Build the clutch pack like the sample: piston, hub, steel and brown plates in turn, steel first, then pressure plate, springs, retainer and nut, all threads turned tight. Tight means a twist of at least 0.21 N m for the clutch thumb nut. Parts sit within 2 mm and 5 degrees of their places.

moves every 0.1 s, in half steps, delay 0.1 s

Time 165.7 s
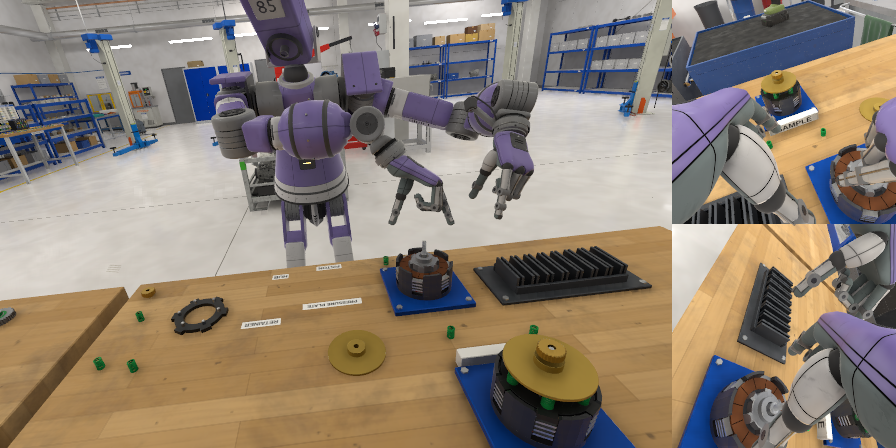C524 R535571407496598481597499476070t515489623i515604624m506544574r490540566e437524434 L563563399463593498495500600057t515501625i515402625m506456574r490460566e589541495

R397514481509528489500t500512500i500489500e392514487 L396524489t500489485i499511491
R393518479511530489500t500509498i500493498 L390524490t501489484i500512484
R391522479511530491500t500509493i500491490 L386526488t501490489i501511486
R391524481511530491500t500512486i500488483 L386528488t501488495i501510491
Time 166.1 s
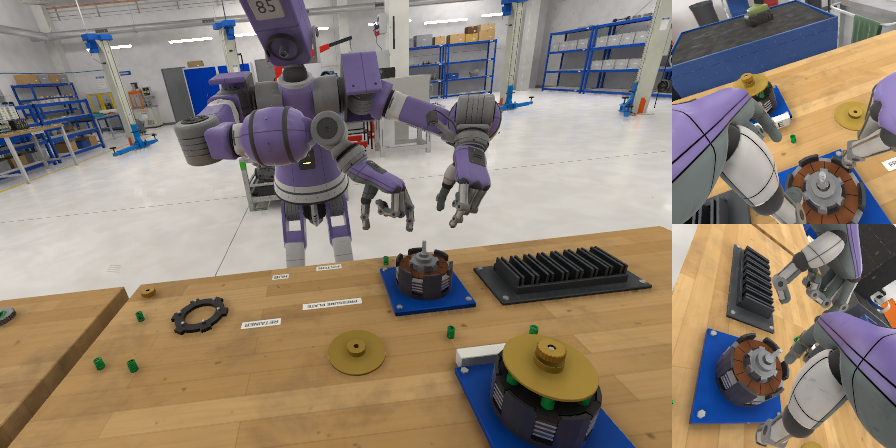C524 R514574403501599488590493457048t515504623i515590625m506544574r490540566e415528433 L542568397463593498495501600033t516486609i515419613m506456574r490460566e583547489

R393522481511530489500t501511485i501489485 L388528488t501490498i501510497
R393522481511530489500t501509489i501491492e400516527 L388526490t501489500i501510500
R391522481511530491500t501511495i501490498 L388526490t501493500
R393522481511528491500t501514498i501490499 L390526490i501505500
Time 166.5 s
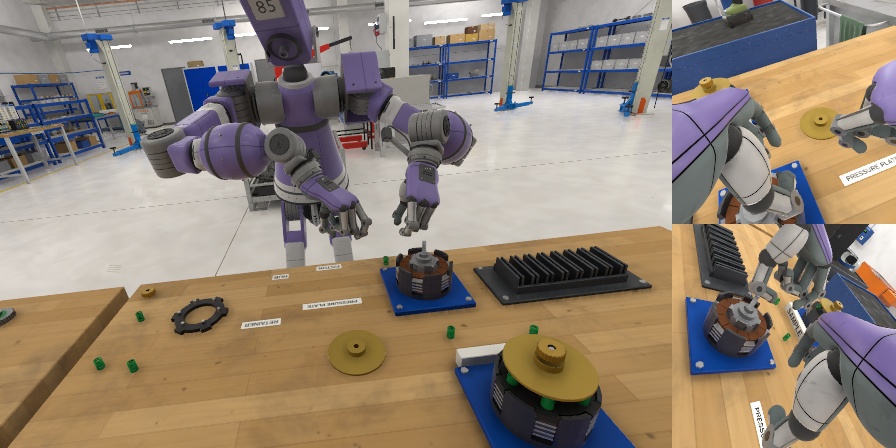C524 R492578400507600494578490438027t516517608i516574608m506544574r490540566e395532439 L519574395463593498495500600014t517473607i517432608m506457574r490460566e573555479

R391524479511530489500i501494499 L386528490i500504500
R393520481509530489500i501495500 L388526488t499505499i500503499m500500499r500500499
R391522481509530489500i501496500e421502549 L388528488t500503500i500502500m500499500r500499500
R389522482509530489500t500494500i500499500 L386528488t500501500m500500501r500499500e425524456
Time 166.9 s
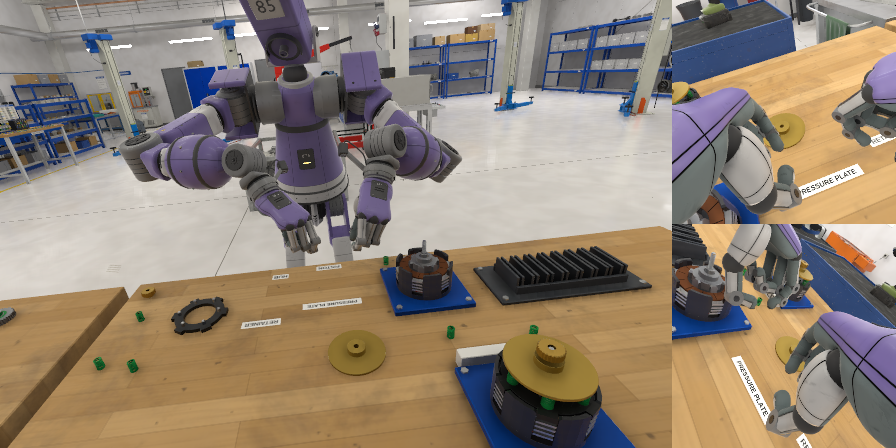C524 R470583397514599498563490423009t517530607i518566608m506544574r490540566e377535449 L496579393462593498495500600011t517472606i518436608m506457574r490460566e559562470

R391522481511530489500t500497499i500496499m500500498r500500498 L388528490t500498499i500503499m500500499r500500499e423518460
R393520481511528491500t500501500i500499500m500500501r500500501 L388524490t500498500i500501500m500500501r500501500e420516464
R389524480511530491500t500501499i500499499m500500501r500500501 L386528490t500499500i500501500m500499500e412516467
R391524481509530489500t500504499i500496499m500500499r500500499 L388528488t500497500i500503499m500500499r500500499e410512471
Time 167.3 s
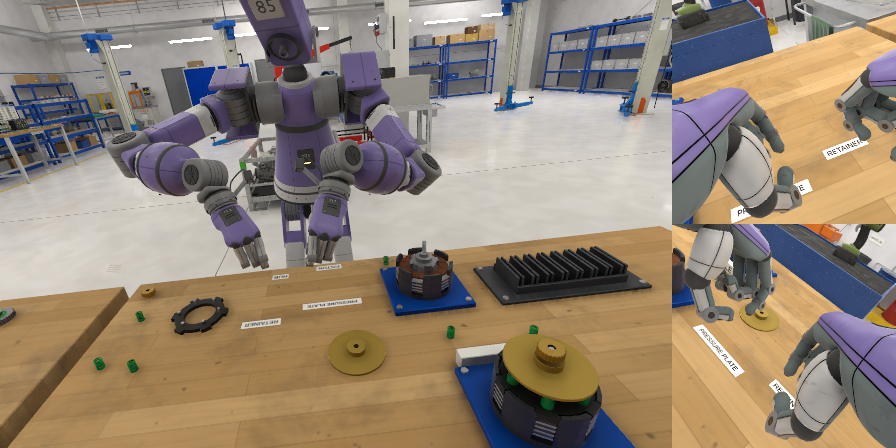C524 R448587393522598502544492411010t517529606i518563608m506543574r490540566e365534460 L473585391462593498495500600009t517471606i518438608m506457574r490460566e542566462

R389522482509530489500t501500500i500500501m499500500r500500499 L386526488t500499500i500500499m500500501r500500501e409506473
R393522481509528489500t500502500i500498500m500500499 L390526490t500499500i500499500m500500501r500500501e409502477
R395522481511530489500t500501501i500502501m500500501r500500501 L390528490r500500501e408498482
R395524481509530489500 L390528490e406494486
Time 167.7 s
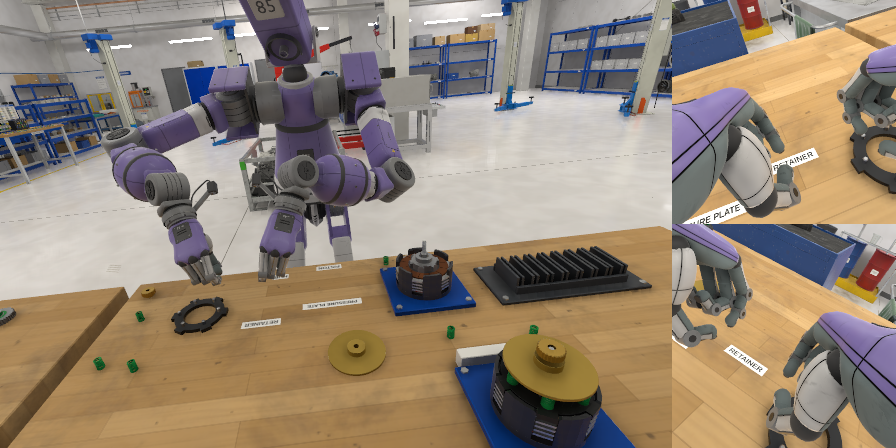C524 R426592390530595502524495403007t518530606i518562608m506543573r490540565e357532469 L450590389463593498495500600008t517470606i518437607m506456574r490460566e523566458

R408526486507526491500 L402528490e420486486
R425530490507520493500 L421532492e442478484
R453534493506512495500 L451536495e468478485
R473536495502508498500 L474538497e487484491
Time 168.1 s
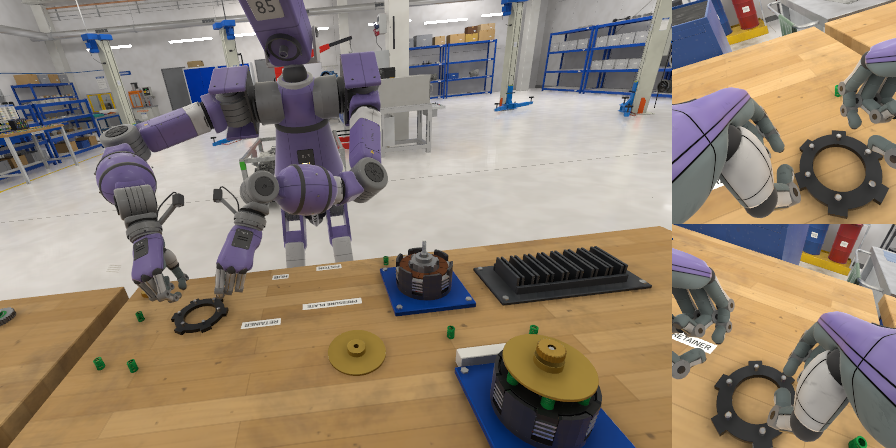C524 R409597388537593502507499400007t517531607i518563608m506543574r490540566e354532474 L431597388463593498495500600008t517469606i518437608m506456574r490460566e510562455

R492524497 L492526499e496494496
Le500498498
hold
hold
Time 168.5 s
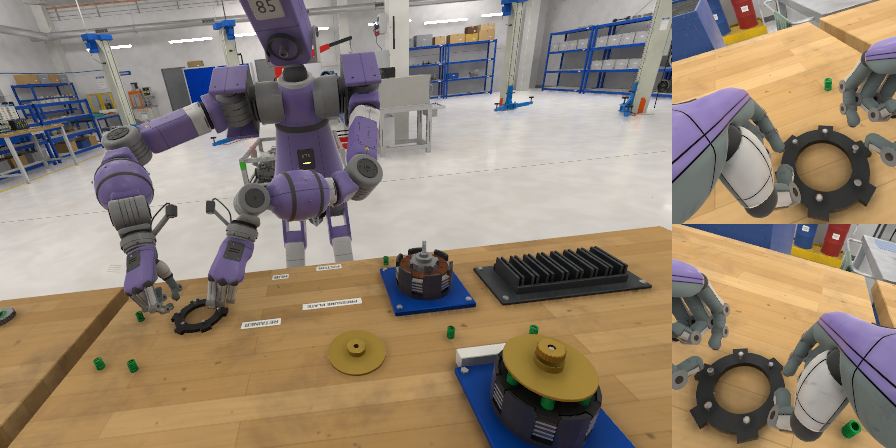C524 R407601387538593501505500400007t517531607i518563608m506543574r490540566e355533474 L429601388462593498495500600008t517469606i518437608m506456574r490460566e510562454

R500512500 L502512500
R500522500 L502522500e504500498
R502528500502498500500 L502528500502498500500e504496496
R502524500 L502524500e504494496
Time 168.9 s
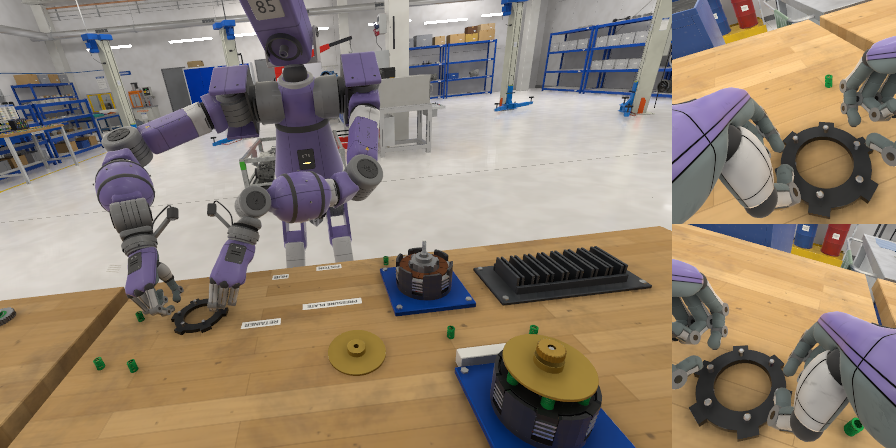C524 R407604387537593502505500400007t517531607i518563608m506543574r490540566e355534473 L429604388462593498495500600008t517469606i518437608m506456574r490460566e510561454

R502524500 L500524502e502496498
R500522500 L500522500e502496498
R498514500 L500514500
hold
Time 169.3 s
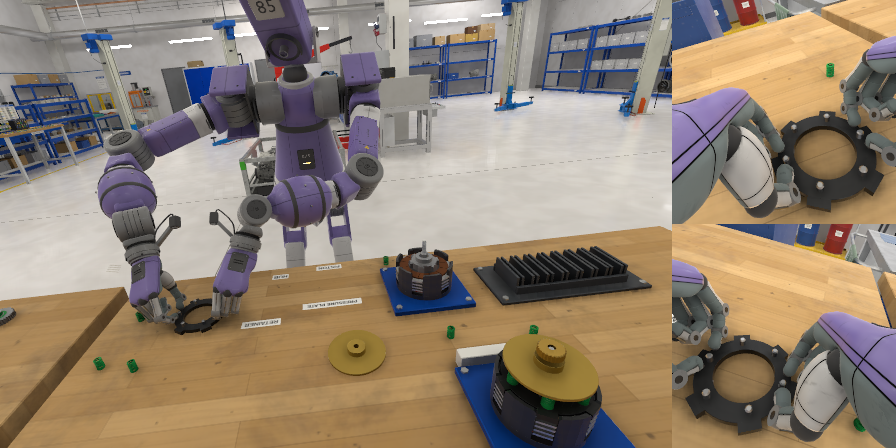C524 R407608387538593502505500400007t518531607i518563608m506543574r490540566e356536472 L429608388462593498494500600008t517469606i518437608m506456574r490460566e510561454

R500504500
Rt500503500i500497500 Lt500498500i500503500
Rt500505500i500495500 Lt500495500i500505500
Ri500495500
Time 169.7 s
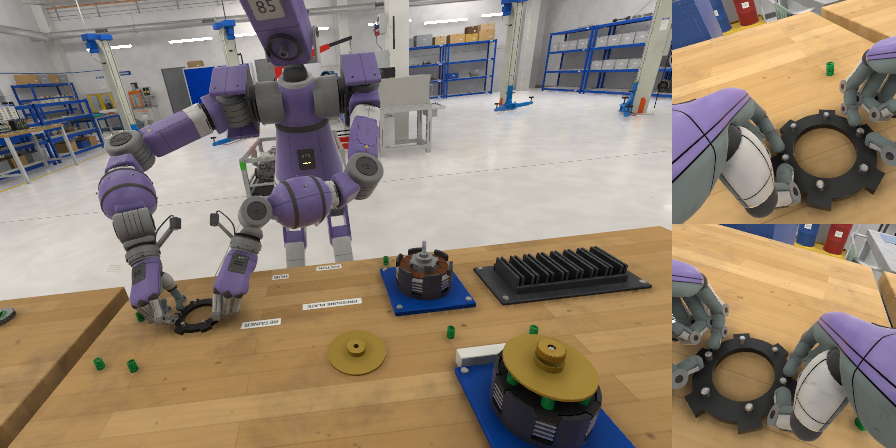C524 R407608387538593502505500400003t518534606i518561608m506543574r490540566e356536472 L429608388462593498494500600005t518467606i518439607m506456574r490460566e510561454

Ri501495500 Li501505500
Ri501495500 Li501504501
Ri500495500 Lt500499501i501504501
Rt499502500i499500500 Lt500498500i500504500
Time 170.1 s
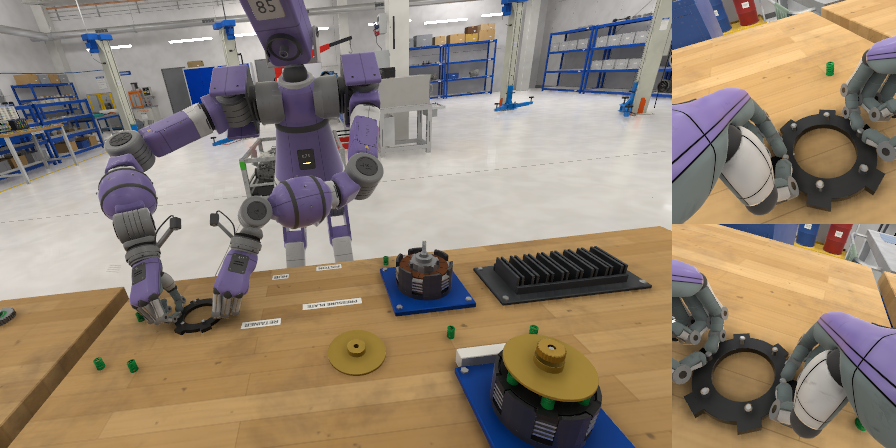C524 R407608387538593502505500400000t518536606i519555608m506543574r490540566e356536472 L429608388462593498494500600000t518464606i519445608m506456574r490460566e510561454

Rt500498500i500499500 Lt500497501i500504500
Rt500505497i501494497m500500499r500500499 Lt500499499i500503499
Rt501510494i502488493m500500497r500500497 Lt501493496i502508495m500500497r500500498
Rt502515491i503486490m500500497 Lt502487491i503513490r500500497
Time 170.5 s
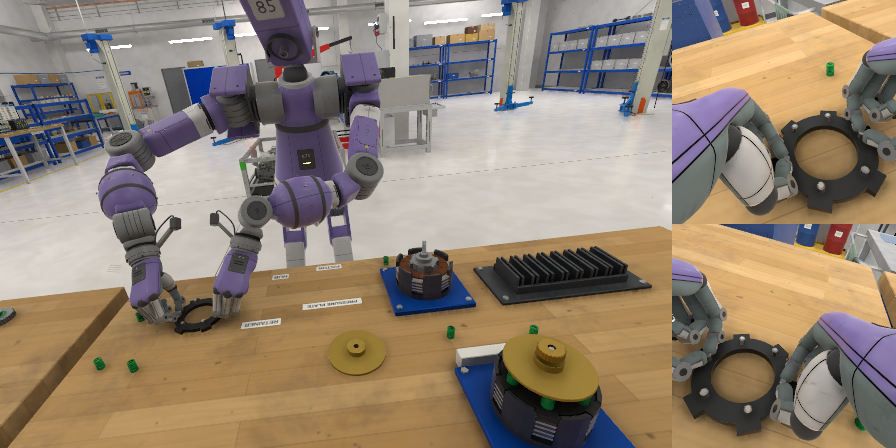C524 R407609387537593502505500400000t518537605i520554607m506543573r490540565e356536472 L429608388462593498494500600000t518463606i520447608m506456574r490460566e510561454

Rm500500497r500500497 Lt502485490i503514489m500500497r500500497
Rt502516491i502485490m500500497r500500497 Lt502483490i502516489m500500497r500500497
Rm500500497 Lm500500497r500500497
Rm500500497r500500497 Li503515490m500500497r500500497
